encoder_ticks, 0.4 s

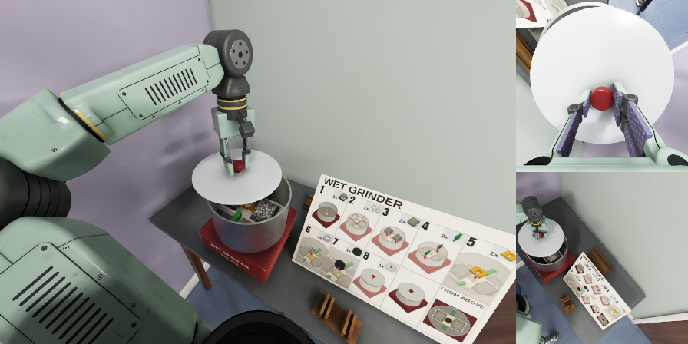R joints -71 119 64 104 54 105 107, 619 59 310, -1 0 -100, -47 88 1, 34. Torso joints 619. Base. Camera 242 0 581, 78 0 -62, 1 -100 0
1243,3405,2780,3232,2663,3242,3266,34,619,0,0,2048

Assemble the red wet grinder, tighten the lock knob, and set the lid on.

1267,3363,2763,3304,2671,3231,3180,0,619,0,0,2048
